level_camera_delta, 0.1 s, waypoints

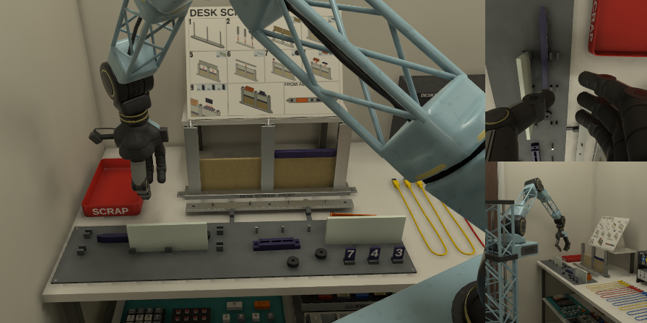R -231 615 928, 0 99 13, -2 -13 99, 30, tips 0 -28 176, 30 25 179, 0 25 179, -30 25 179. Base. Camera 761, -1 52 86, 100 1 0

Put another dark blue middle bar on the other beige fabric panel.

R441549482504500501499t500501500i500499500m500500500r500500500 B500500500
